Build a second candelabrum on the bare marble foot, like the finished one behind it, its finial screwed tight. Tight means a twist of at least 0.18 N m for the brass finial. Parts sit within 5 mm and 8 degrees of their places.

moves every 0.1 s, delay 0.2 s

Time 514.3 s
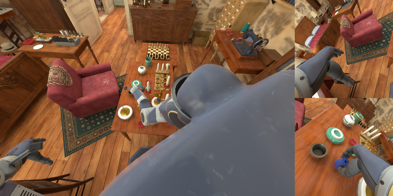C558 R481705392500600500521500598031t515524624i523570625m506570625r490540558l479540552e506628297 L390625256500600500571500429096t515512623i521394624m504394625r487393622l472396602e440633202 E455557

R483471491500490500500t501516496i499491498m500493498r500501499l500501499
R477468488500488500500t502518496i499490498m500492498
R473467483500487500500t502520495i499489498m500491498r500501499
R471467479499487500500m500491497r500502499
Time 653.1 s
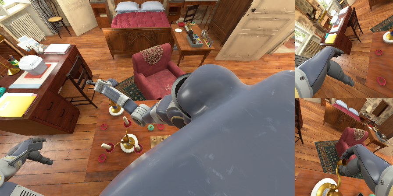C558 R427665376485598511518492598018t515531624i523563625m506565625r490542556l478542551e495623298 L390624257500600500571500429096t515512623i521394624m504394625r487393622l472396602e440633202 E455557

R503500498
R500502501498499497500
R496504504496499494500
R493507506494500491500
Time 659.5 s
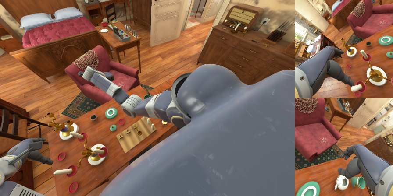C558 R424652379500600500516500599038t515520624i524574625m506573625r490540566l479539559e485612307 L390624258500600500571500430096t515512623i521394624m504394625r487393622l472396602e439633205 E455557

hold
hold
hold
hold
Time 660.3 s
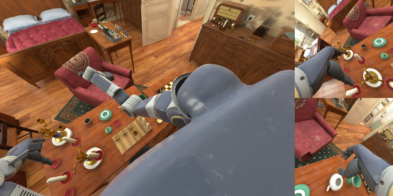C558 R425652377500600500516500599038t515520624i524574625m506573625r490540566l479539559e485612305 L391624257500600500571500429096t515512623i521394624m504394625r487393622l472396602e440633203 E455557

hold
hold
hold
Li501500500r500507501l500501501
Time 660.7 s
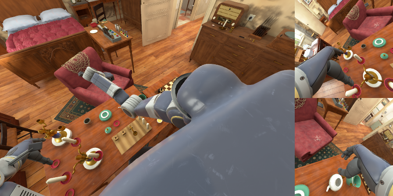C558 R425652377500600500516500599038t515520624i524574625m506573625r490540566l479539559e485612305 L391624257500600500571500429096t515512623i521394624m504394625r487393622l472396602e440633202 E455557

Li502500500m501500500r500533498l502518507
Lm502500500r502561474l505549500
Li502500500r502554453l507562474
Lr504529453l505542454
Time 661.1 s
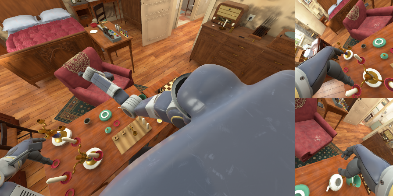C558 R425652377500600500516500599038t515520624i524574625m506573625r490540566l479539559e484612305 L391624257500600500571500429096t515512623i522395624m505394625r487417622l473408608e440633202 E455557

Ll503515462
Lr500501491l500499482
Lr500500495l501499493
R505500499 L505502501t500493501i500510501m500508500r500499496
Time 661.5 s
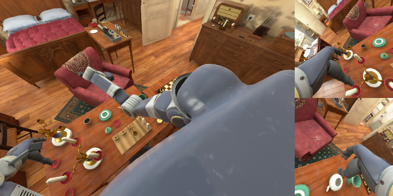C558 R425652377500600500516500599038t515520624i524574625m506573625r490540566l479539559e485612305 L391624257500600500571500429096t515512623i524395624m506394625r490461571l478462565e440633202 E455557

R511501497500499500500 L512507505t500488501i500515501m500512500
R519502495500498500500 L520512511500499500500t500488501i500513500m500512500
R527503494500497500500 L526516517500498500500t500488500i500511500m500512500
R534505493500496500500 L531519521t500487500i500512500m500512500
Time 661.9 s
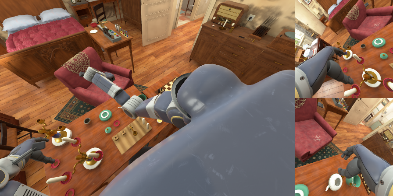C558 R428653377500600500515500599038t515520624i524574625m506573625r490540566l479539559e488616303 L394627258500600500571500430083t515503624i524407626m506403625r490460566l479461560e446634202 E455557

R540507491500495500500 L535520526500498501500t500487500i500512500m500512500
R545507490500495500500 L538521529t500488500i500510500m500512500
R548507489500495500500 L540521529500498500500t500491500i500505500m500505500
R549508489500495500500 L540521528501498500500t500497500i500503500m500505500
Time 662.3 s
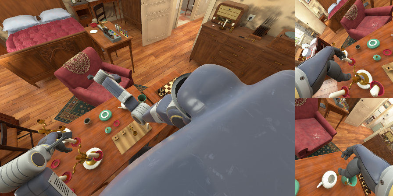C558 R443655373500600500509500600038t515520624i524574625m506573625r490540566l479539559e501626296 L407635269500600499573500432053t515488624i524422625m506418625r490460566l479461560e455635199 E455557

R548508489500494500500 L541520527501498500500t500498500
R548507489500494499500 L542520525500498499500t500497499i500503499m500503499r500500499
R549507489500495499500 L542520522500498500500t500499500i499500500m501501500
R549508489500495500500 L543522520501498500500i500499500
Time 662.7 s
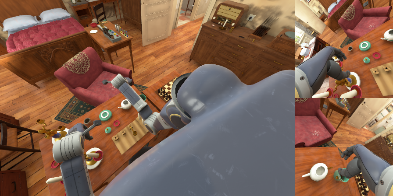C558 R464659369500600500500500600038t515520624i524574625m506573625r490540566l479539559e518633286 L425645282500600500575500434041t515482624i524426625m506425625r490460566l479461560e454635199 E455557

R548508488499494500500 L545523518501498499500
R549508488499495500500 L545524515500497499500
R549508489500495500500 L544525512500497500500
R548508489500494500500 L544527509
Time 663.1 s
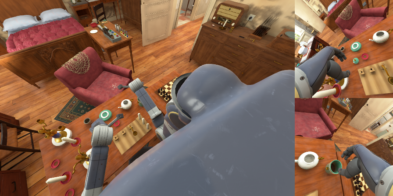C558 R486662364500600500492500600038t515520624i524574625m506573625r490540566l479539559e531635273 L444655291500600500577500436041t515481624i524426625m507425625r490460566l479461560e448635204 E455557

R548507488500494500500 L543529505500498499500
R548507488500495500500 L540533502500498499500e494496522
R546507489500495500500 L536536500501498499500
R542507490500495499500 L530538499501498499500
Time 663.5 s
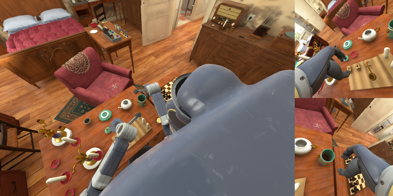C558 R507666359500600500483500599038t515520624i524574625m506573625r490540566l479539559e538633261 L464668295500600499579500439041t515481624i524425625m507425625r490460566l479461560e444633214 E455557

R537505491500496499500 L523537498500498500500
R530504492500497500500 L515534497500498500500
R522503494500497500500 L508528497
R515502495 L504522498500499499500
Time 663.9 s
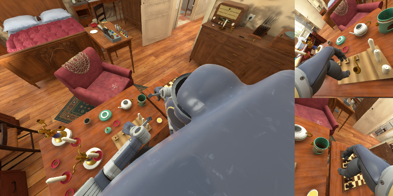C558 R525669356500600500477500597038t515520624i524574625m506573625r490540566l479539559e540631254 L476685295499600500581501441041t515481624i524425625m507425625r490460566l479461560e446632220 E455557

L502516499
R501500498 L500510499
hold
hold
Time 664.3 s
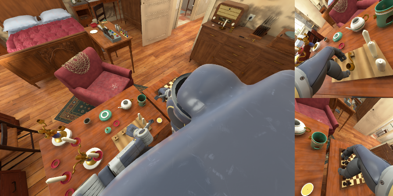C558 R530670354500600500475500597038t515520624i524574625m506573625r490540566l479539559e540631254 L477694294500600500582500443041t515481624i524425625m507425625r490460566l479461560e447632222 E455557

L500500498
L500500498
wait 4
R499499498
L499499498
hold
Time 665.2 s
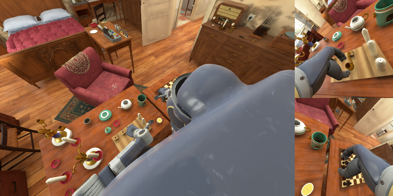C558 R530670354500600500475500597038t515520624i524574625m506573625r490540566l479539559e540631253 L477695294500600500582500442041t515481624i524425625m507425625r490460566l479461560e447632221 E455557

hold
hold
L499505500501501500500
L497510500501502500500
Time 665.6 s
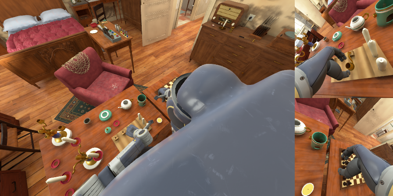C558 R530670354500600500475500597038t515520624i524574625m506573625r490540566l479539559e540631253 L477695294500600500582500442041t515481624i524425625m507425625r490460566l479461560e447632221 E455557

L497512499
L499511499
L500510499
L500508499t500496500i500504500m500504500
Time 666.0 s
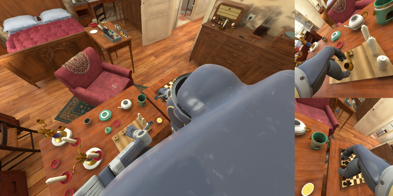C558 R530670354500600500475500597038t515520624i524574625m506573625r490540566l479539559e540631253 L476700294500600500581500441041t515481624i524425625m507425625r490460566l479461560e447632220 E455557

L500506499t500495500m500505500
L501504499t500497500i500501500m500501500
Lt501489498i499505499m499505498r500500499l500500498
L500500498t500497499i500502500m499502499r500499500l500500499
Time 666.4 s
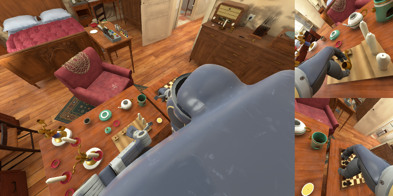C558 R530670354500600500475500597038t515520624i524574625m506573625r490540566l479539559e540631253 L476703294500600500581500441033t515477624i524429625m507429625r490460566l479461560e447632221 E455557

Lt500491498i500505499m500506499r500499498l500500498
Lt501484496i499507499m500508498r500500497l500500498
Lt503474491i498512497m500512496r500500497l501500497
Lr500500497
